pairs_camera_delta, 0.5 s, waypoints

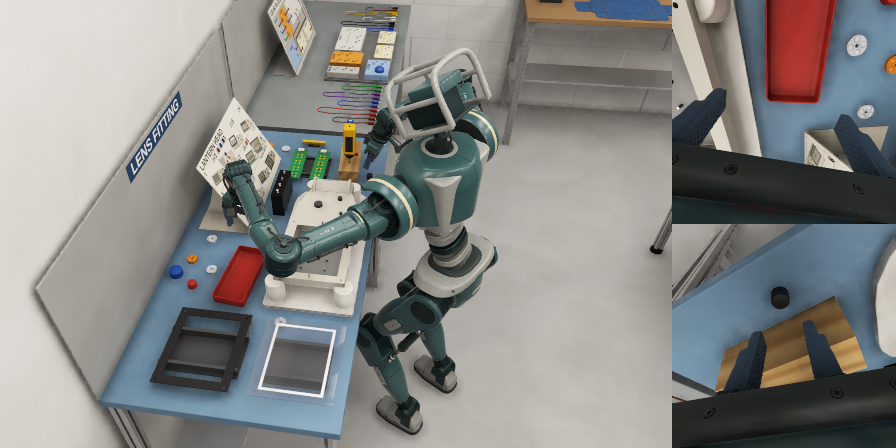R 120 -225 2138, -26 62 74, -41 63 -66, 39. L -263 10 1748, 2 73 69, -90 -29 32, 110. Base. Camera 1364, -2 -73 -68

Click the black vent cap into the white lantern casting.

R: position x=+3 y=+43 z=+35 | L: position x=+0 y=+0 z=+0
